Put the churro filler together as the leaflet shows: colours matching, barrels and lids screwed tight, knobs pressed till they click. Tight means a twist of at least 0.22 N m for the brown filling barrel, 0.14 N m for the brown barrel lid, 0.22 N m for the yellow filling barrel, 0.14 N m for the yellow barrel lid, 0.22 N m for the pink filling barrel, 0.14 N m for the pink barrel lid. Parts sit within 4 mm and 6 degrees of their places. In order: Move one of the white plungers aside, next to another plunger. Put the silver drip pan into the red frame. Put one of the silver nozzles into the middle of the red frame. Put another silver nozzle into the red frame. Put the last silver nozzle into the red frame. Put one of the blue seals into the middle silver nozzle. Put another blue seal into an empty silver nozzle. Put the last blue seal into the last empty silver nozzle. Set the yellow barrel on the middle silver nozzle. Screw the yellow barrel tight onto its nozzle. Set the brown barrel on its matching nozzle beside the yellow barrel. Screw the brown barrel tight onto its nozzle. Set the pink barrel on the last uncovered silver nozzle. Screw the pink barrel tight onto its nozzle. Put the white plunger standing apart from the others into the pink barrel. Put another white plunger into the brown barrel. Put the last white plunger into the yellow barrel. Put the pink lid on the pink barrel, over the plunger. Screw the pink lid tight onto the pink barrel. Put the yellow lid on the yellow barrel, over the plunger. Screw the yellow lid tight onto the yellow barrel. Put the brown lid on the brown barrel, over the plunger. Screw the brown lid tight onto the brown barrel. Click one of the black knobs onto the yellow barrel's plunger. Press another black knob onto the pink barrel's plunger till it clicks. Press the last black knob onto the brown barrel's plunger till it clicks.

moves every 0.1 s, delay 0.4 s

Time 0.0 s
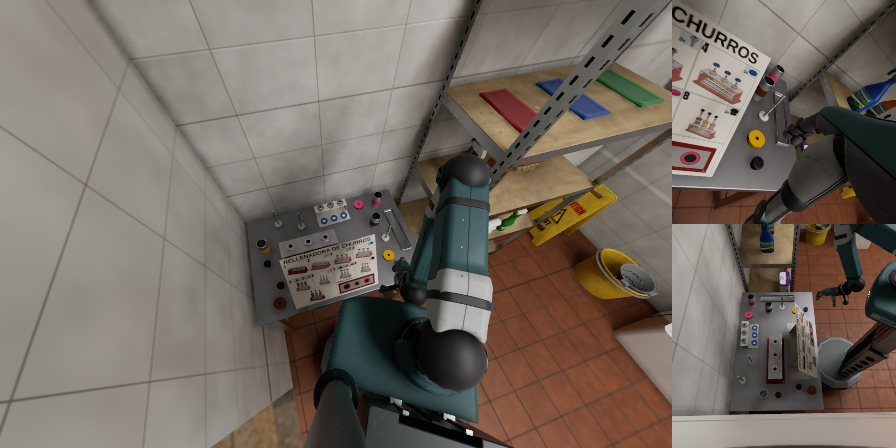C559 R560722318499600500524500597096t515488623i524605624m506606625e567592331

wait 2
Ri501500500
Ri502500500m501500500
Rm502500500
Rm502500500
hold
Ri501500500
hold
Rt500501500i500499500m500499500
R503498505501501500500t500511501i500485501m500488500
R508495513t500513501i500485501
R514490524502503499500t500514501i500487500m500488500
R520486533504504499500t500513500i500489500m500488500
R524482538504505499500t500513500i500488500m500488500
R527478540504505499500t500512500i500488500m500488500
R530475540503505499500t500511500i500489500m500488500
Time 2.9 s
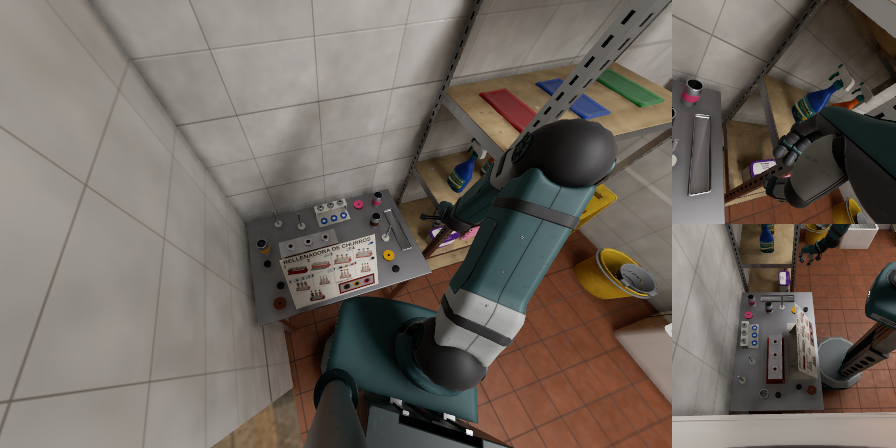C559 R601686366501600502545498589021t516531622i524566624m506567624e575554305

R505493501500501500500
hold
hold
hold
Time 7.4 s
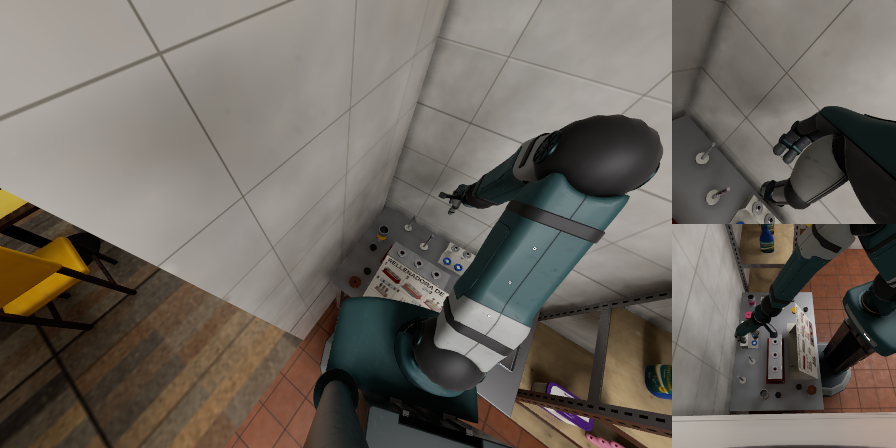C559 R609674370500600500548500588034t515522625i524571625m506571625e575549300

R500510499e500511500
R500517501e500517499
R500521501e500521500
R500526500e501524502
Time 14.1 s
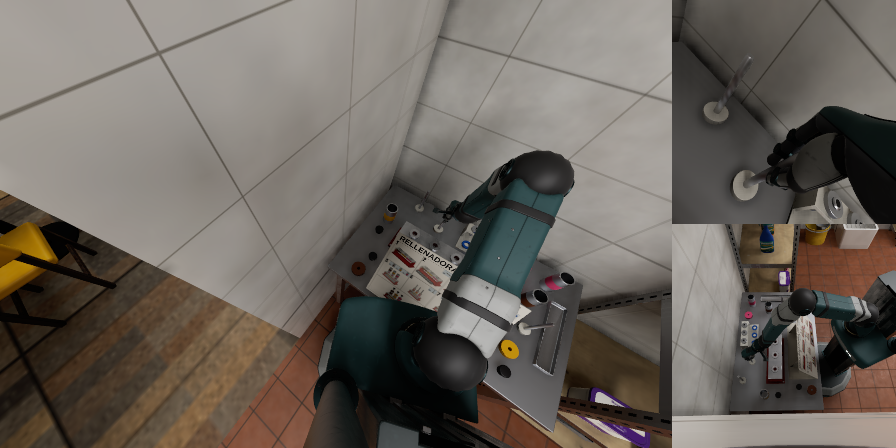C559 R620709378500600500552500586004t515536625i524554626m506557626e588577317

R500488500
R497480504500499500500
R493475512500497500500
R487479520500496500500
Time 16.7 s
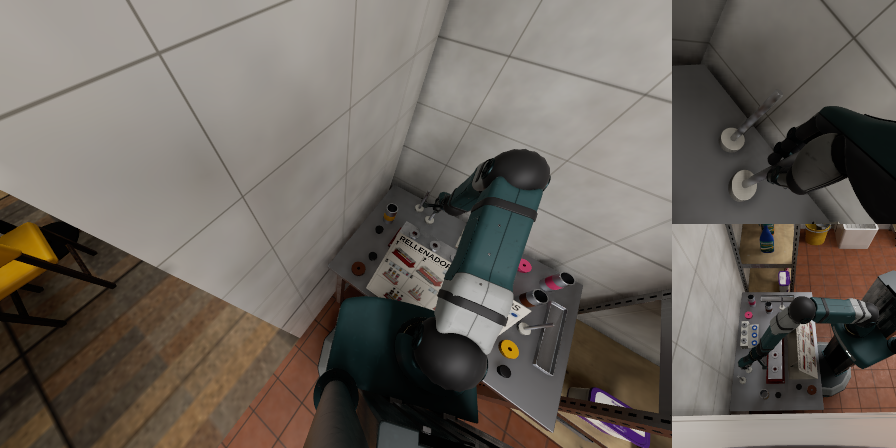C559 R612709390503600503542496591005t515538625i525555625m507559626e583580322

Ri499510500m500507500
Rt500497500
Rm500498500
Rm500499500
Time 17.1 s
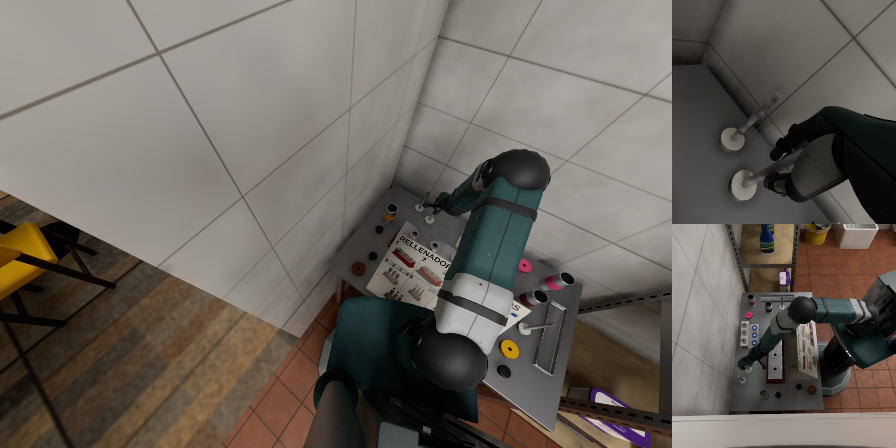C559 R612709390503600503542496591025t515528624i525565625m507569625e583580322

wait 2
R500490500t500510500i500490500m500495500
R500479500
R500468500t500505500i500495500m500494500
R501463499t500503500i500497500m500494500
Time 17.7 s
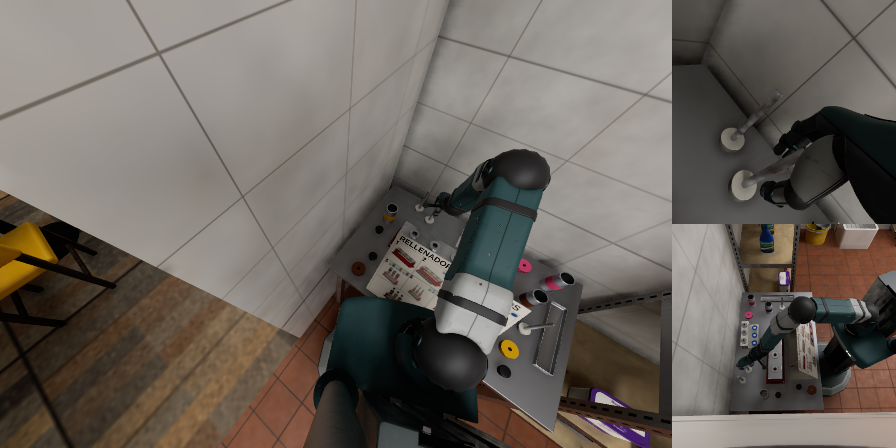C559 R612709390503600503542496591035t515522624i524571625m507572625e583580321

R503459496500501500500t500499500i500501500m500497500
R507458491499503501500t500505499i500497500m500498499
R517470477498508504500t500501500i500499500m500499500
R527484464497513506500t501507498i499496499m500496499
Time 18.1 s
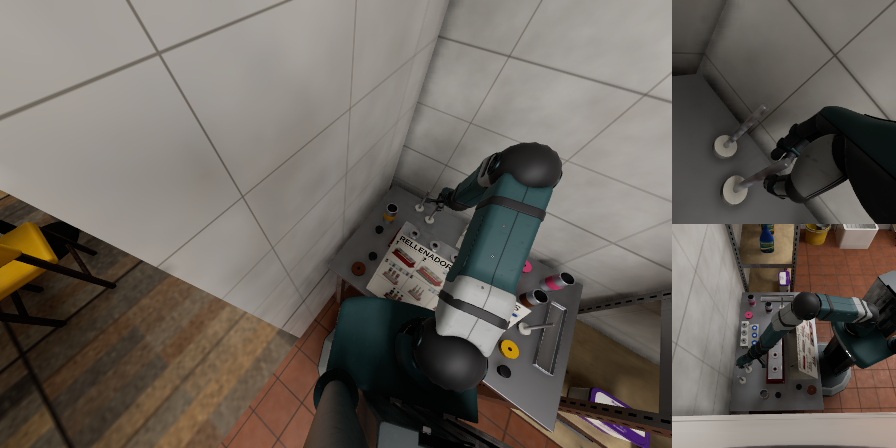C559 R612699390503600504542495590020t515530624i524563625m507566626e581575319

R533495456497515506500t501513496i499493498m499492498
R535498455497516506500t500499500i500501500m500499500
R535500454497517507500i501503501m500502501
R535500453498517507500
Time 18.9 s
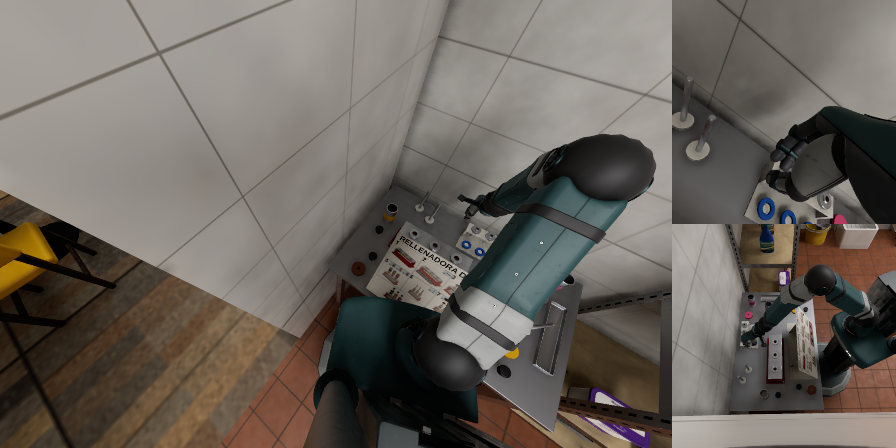C559 R630684365491600500568506573012t515534623i524561625m506560625e586558303

R536500452498518506500
R536500452498519506500
R535501452499519506500
R535501451499519506500
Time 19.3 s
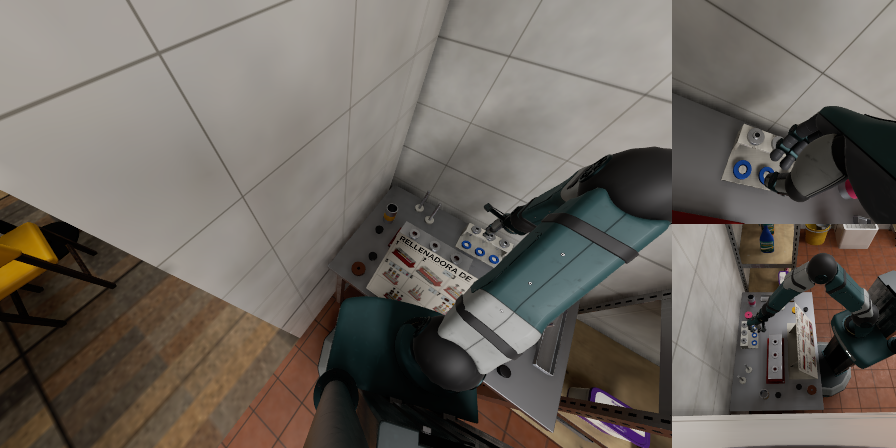C559 R643684346482598501583515553014t515532624i524561625m506561625e593556294

R535500451499518506500
R535501451499518506500
R534504452500518506500
R533508454500518506500
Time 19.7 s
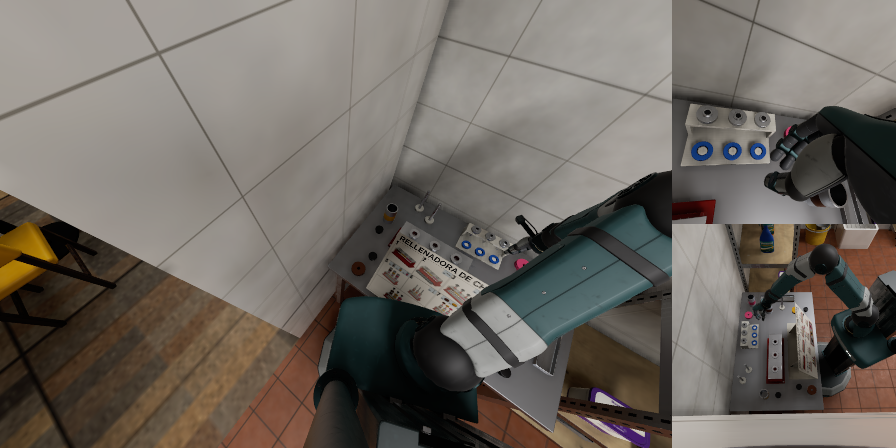C559 R656684327474596506593524529014t515533625i524561625m506561625e600556285

R531512456500516505500
R529516457500515505500
R527520459500514504500
R526523462500514504500
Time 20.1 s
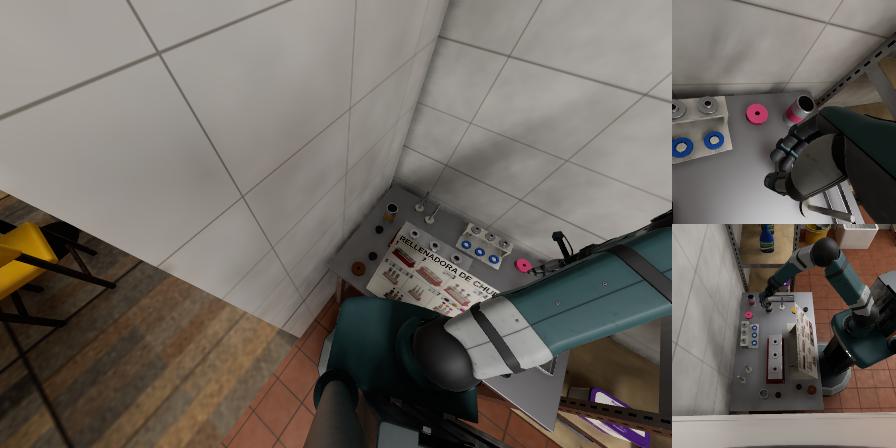C559 R670685308467594513595532503014t515533625i524561625m506561625e607558277

R524526465500513504500
R523527467500512504500
R522528467500511503500
R522528468501511503500
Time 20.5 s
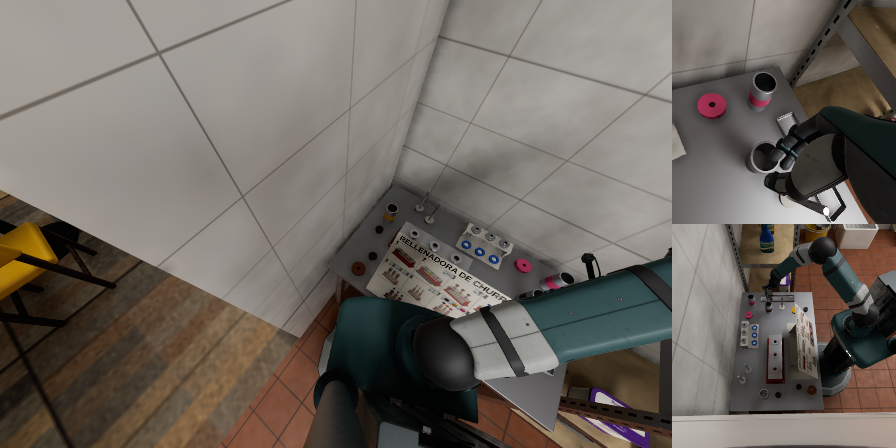C559 R683694290464591522590540481014t515533625i524561625m506561625e618568268

R521529468501511503500
R521528469501511503500
R520528469501511503500
R520526470501510503500
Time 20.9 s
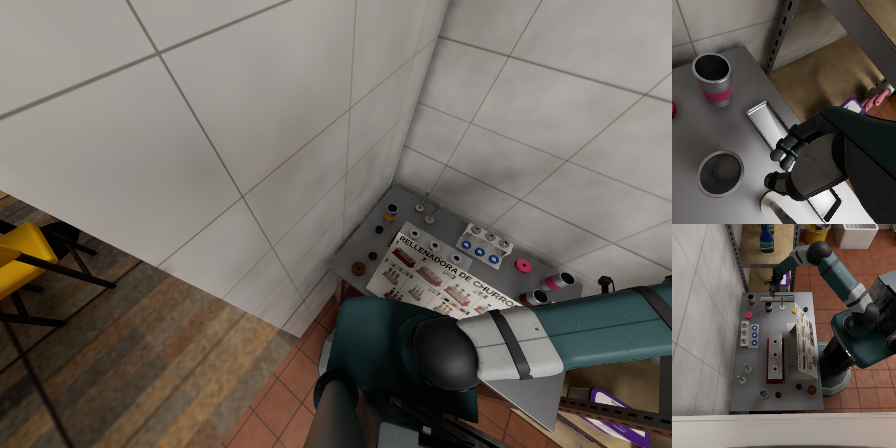C559 R692705277463588528583545467014t515533625i524561625m506561625e626581261

R516522476500508502500
R512516482500505501500
R506509490500503500500
hold
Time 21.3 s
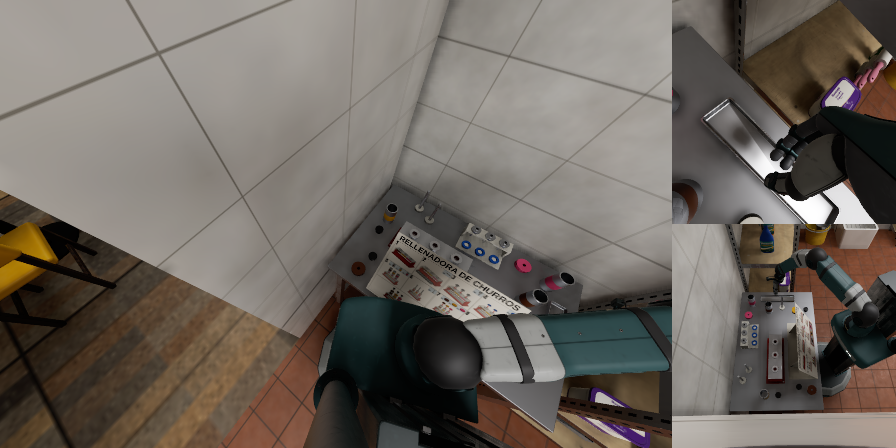C559 R700717265463586535574550455014t515533625i524561625m506561625e632597254

hold
hold
R500506500
R500512500
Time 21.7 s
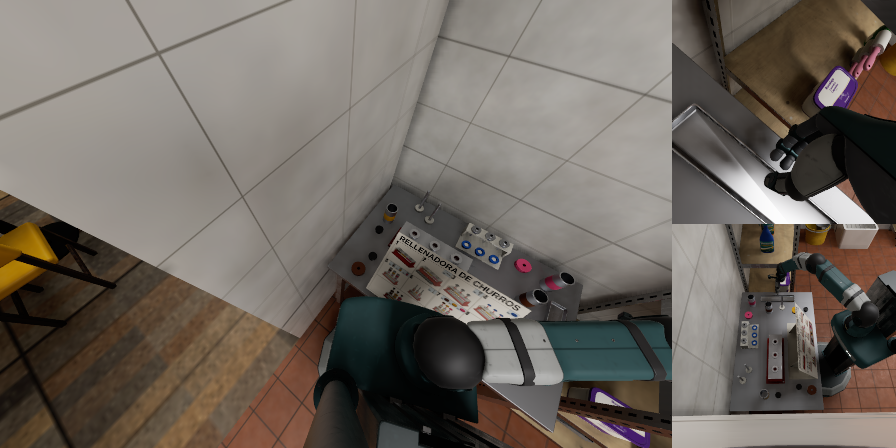C559 R704721260464586537571551451014t515533625i524561625m506561625e633604252

R500517500
R501516500
R500515500
R500511500
R500506500
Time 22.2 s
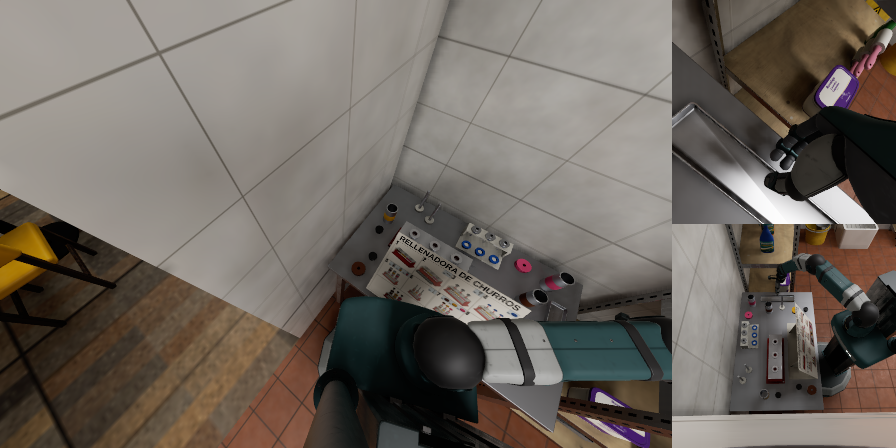C559 R704724260464586537571551451014t515533625i524561625m506561625e633608252

hold
Rm500503501
Rm500504502
Rt500506500i500497501m500498502
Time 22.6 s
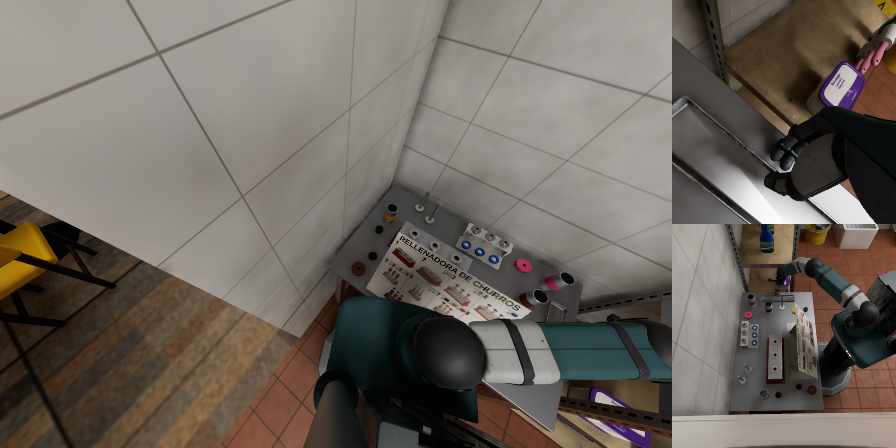C559 R704729260464586537571551451013t515533625i524561625m506559625e634612252

hold
Rt500501500i500495500m500496501
Ri500494500m500495500
Rt500503499i500497500m501500500
Rt501512497i499498499m500499499
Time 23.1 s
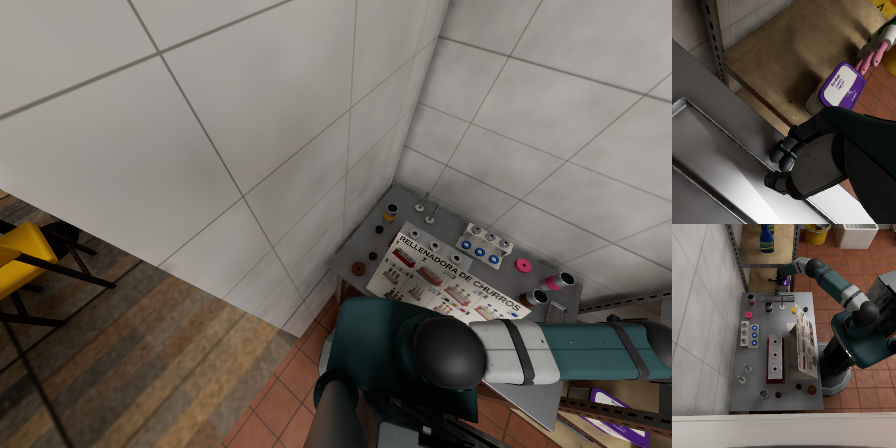C559 R704729260464586537571550451009t515534625i524558626m506557625e634612251

Rt502520493i498496497m500496497
Rt502523491i498493496m499493496
Rt502520492m499492496
Ri498491496
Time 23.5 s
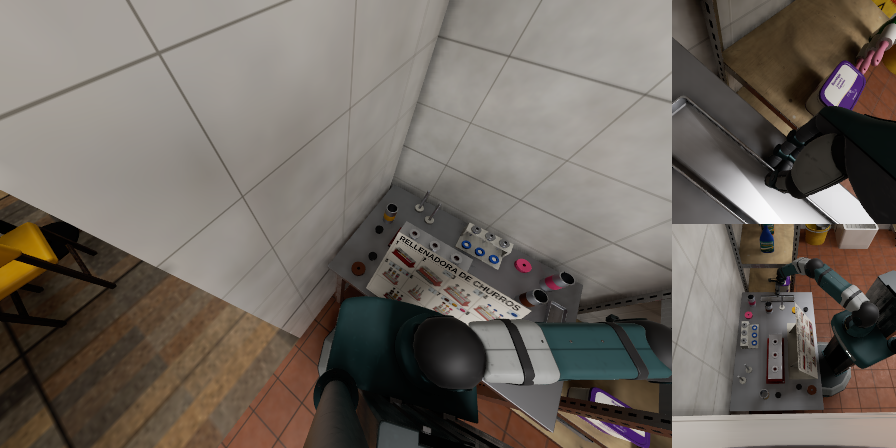C559 R704730260464586537571551451003t515535625i524553626m506553625e634612251

hold
hold
hold
hold
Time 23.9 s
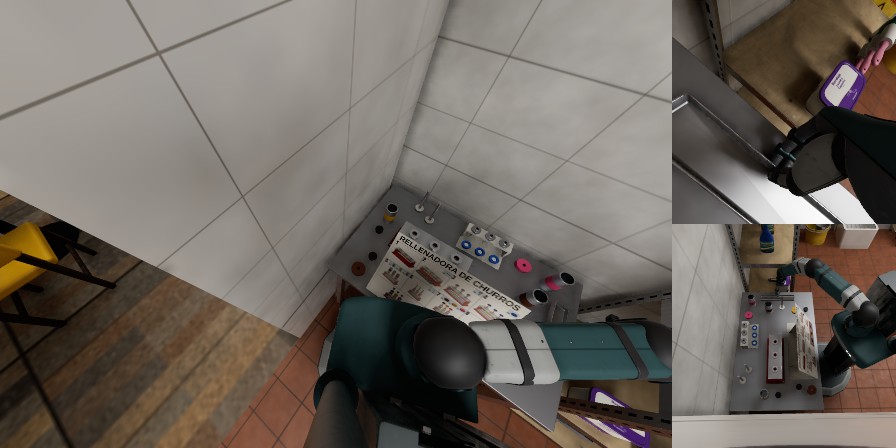C559 R704730260464586537571551451000t515540624i523554625m506554625e634612251

hold
R499500501
R499499501
R500498501
R500495500
R500487500
R500477500
R501466500t502517494m499491496
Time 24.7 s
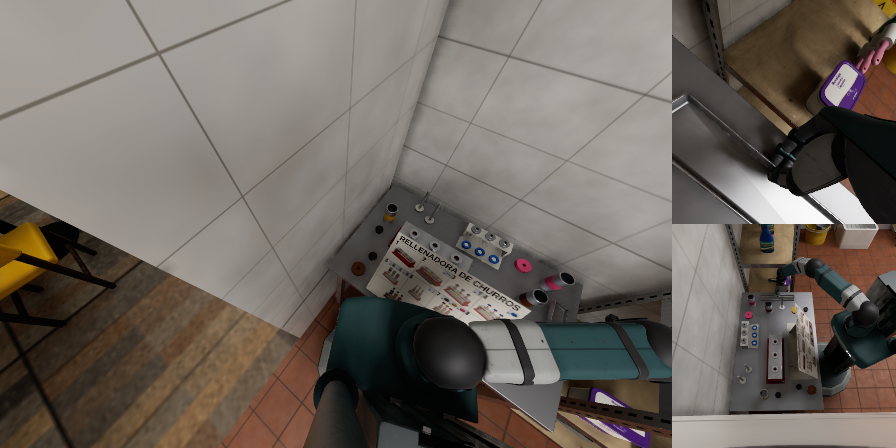C559 R704730260464586537571551451000t515540624i523554625m506554625e633612252

R501457500
R500450501
R499446504500499501500
R496449515500495501500
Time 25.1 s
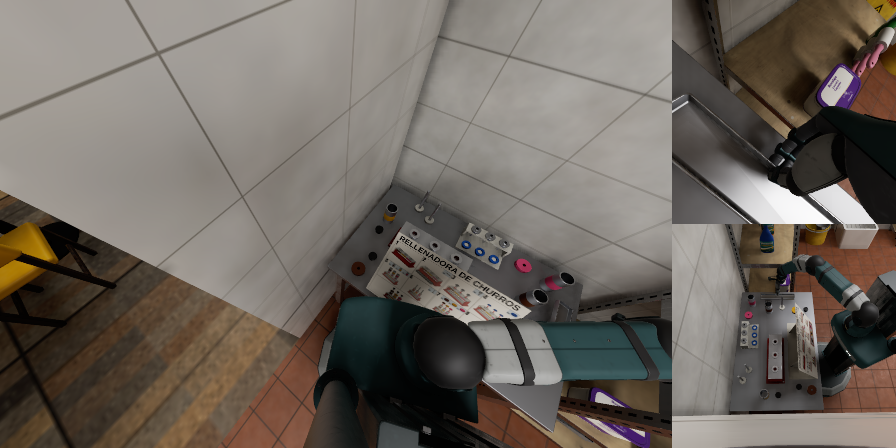C559 R703724260464586537571551451000t515540624i523554625m506554625e633607252

R492457528499491501500
R488470541499488502500
R485482549499485502500
R484492553499483502500
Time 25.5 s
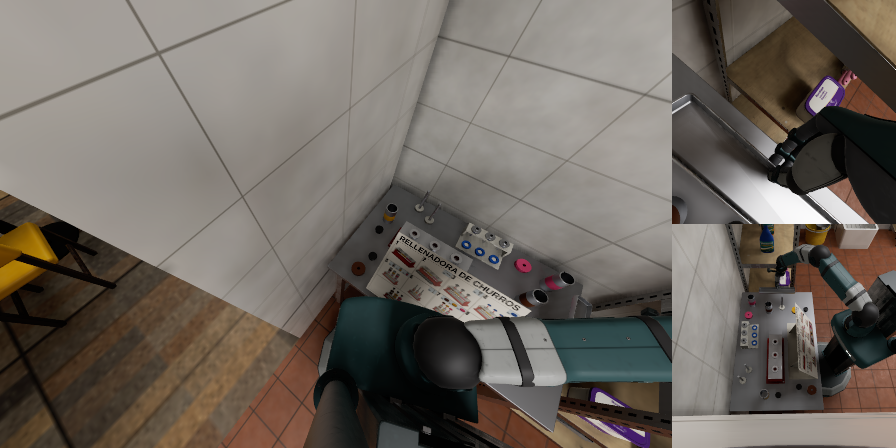C559 R703703261464586537572551452000t515540624i523554625m505553625e630591252

R483497554499483502500
R483499555499483502500
R483499555499483502500
R483499555499483502500
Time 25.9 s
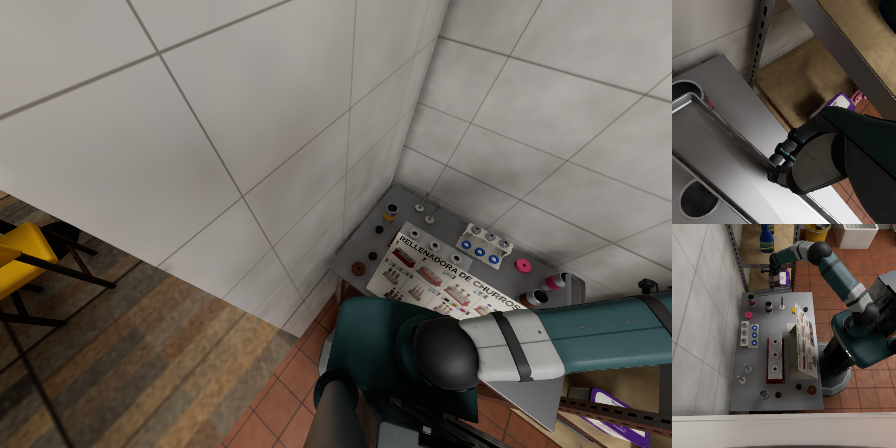C559 R697692280455586526580551468000t515540624i523554625m505553625e625580262

R482499554499483502500
R479500553499483501500t501517493m500491495
R475500551499483501500
R471499549499483501500
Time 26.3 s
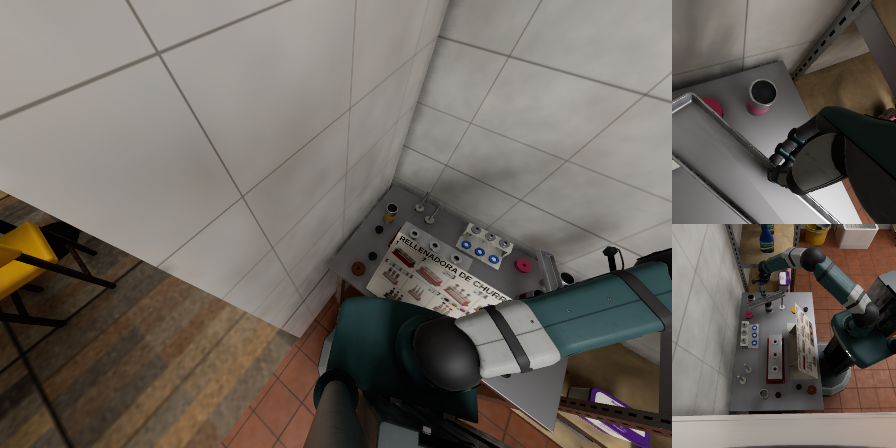C559 R690692302448585513584553487000t515540624i523554625m505553625e623581274

R466499546499483501500
R462499542499484501500
R458499538499484502500
R456499535499484502500
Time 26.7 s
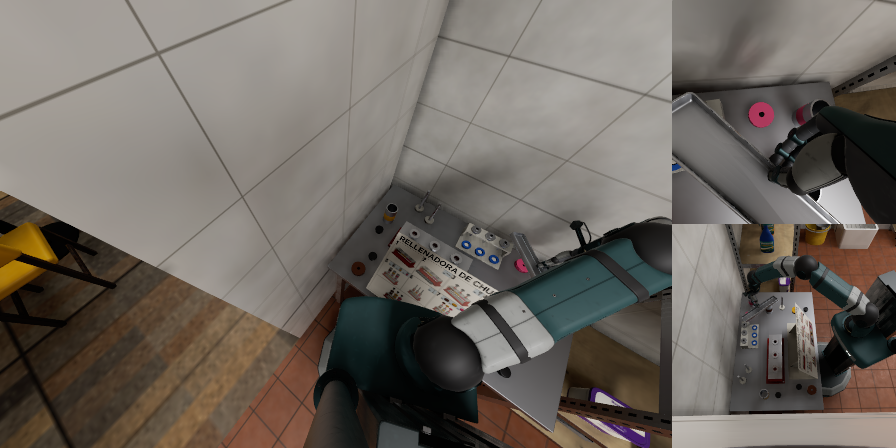C559 R680692323445584498583555508000t515540624i523554625m505553625e619582286

R454499532499483501500
R453499531499483501500
R452500531499484501500
R453500532498484501500
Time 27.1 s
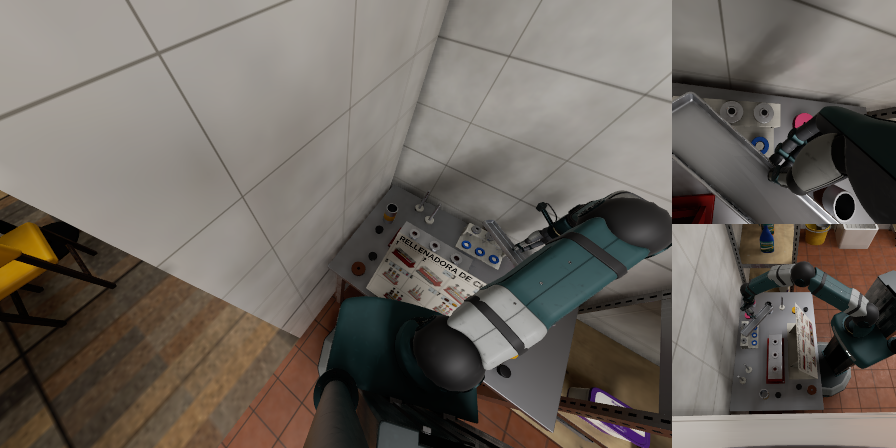C559 R663692339446583484578556526000t515540624i523554625m505553625e612579296

R453500531498483502500
R453502530498483501500
R454505530499483501500
R459513527499485501500
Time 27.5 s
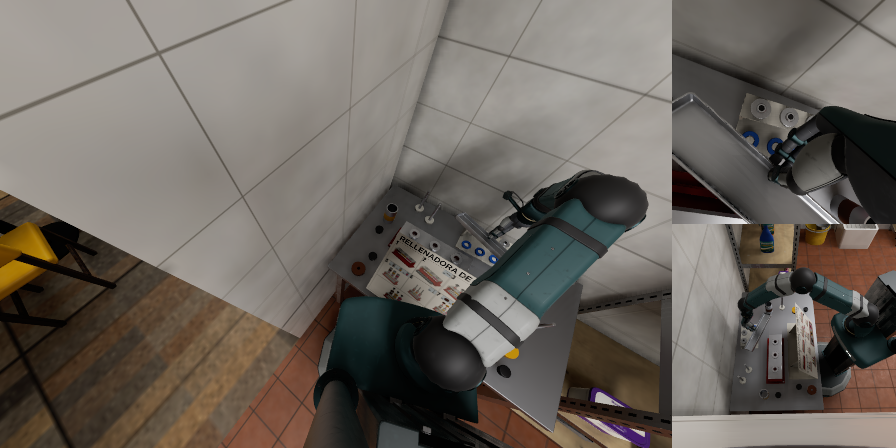C559 R646692350450582472571557541000t515540624i523554625m505553625e605576302

R465523523499487501500
R474531517499491501500
R482536511500494500500
R490538506500496500500
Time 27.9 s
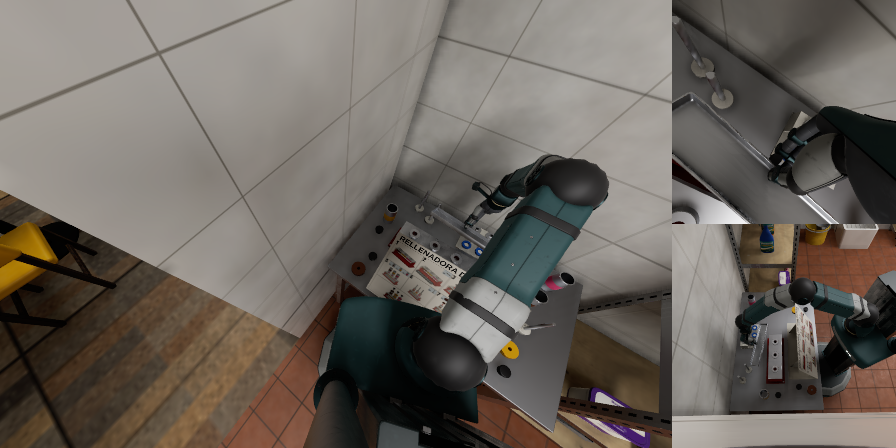C559 R626695363458580458556559557000t515540624i523554625m505553625e594577313

R495537503t500516494i499492497
R498531502
R499524501
R500513499
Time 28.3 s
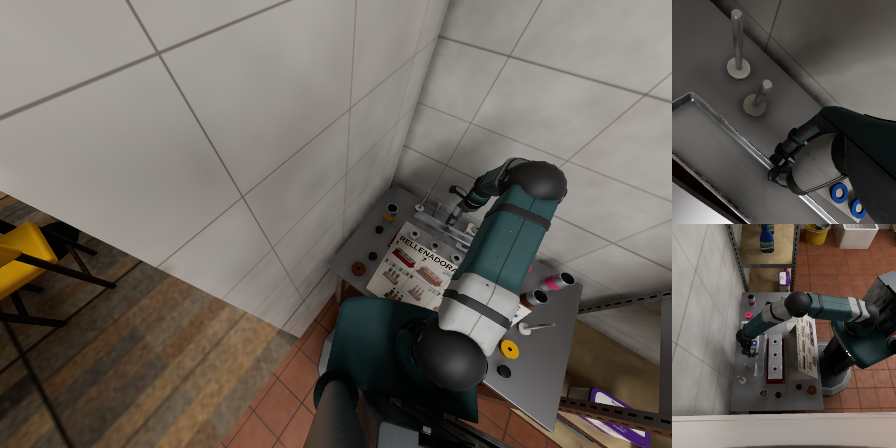C559 R617709368463580453550560563000t515540624i523554625m505553625e592587319

hold
hold
R500499500
hold
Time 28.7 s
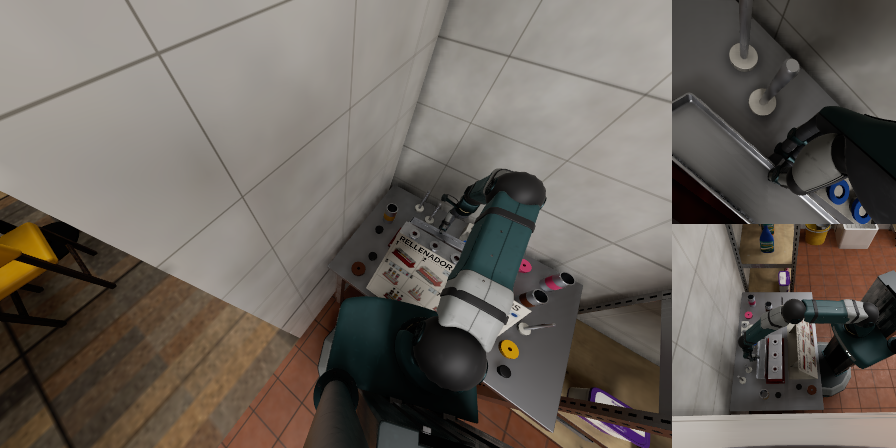C559 R617719369463580452549560563000t515540624i523554625m505553625e593596322

R497499497500498500500
R494499493500497500500
R491498489
R490499486
R489500485
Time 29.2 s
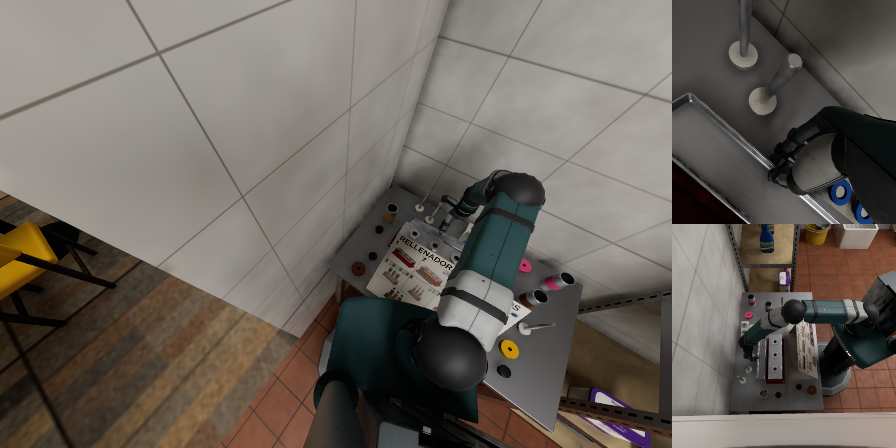C559 R617720368463580453549560563000t514540624i523554625m505553625e592595322

R489500486
R489501487m500490494
R490502488
R493504490
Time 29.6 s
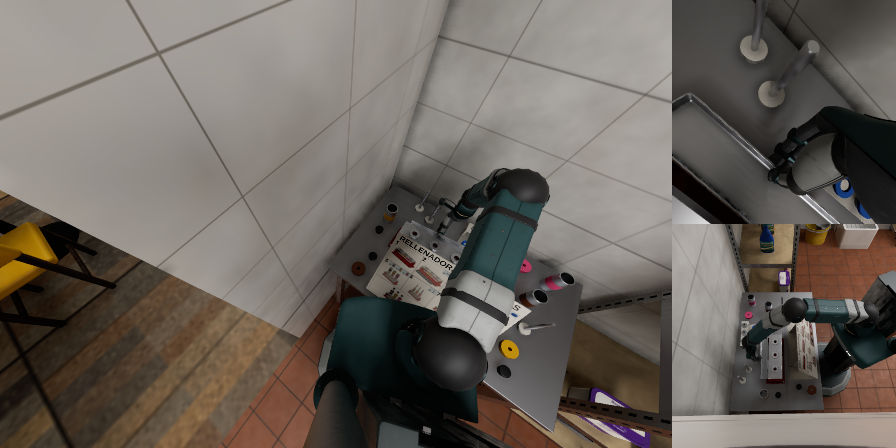C559 R613719364464580452548560564000t514540624i523554625m505553625e591591321

R495506493
R498508497
R500508499
R500505500
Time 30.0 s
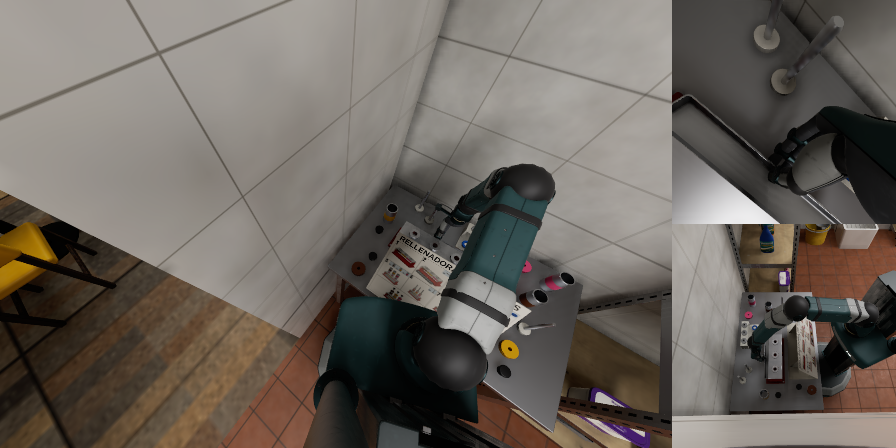C559 R609720358464580452548560564000t514540624i523554625m505553625e591588320

hold
R500500500
hold
Rt501514495i499494498m501492496
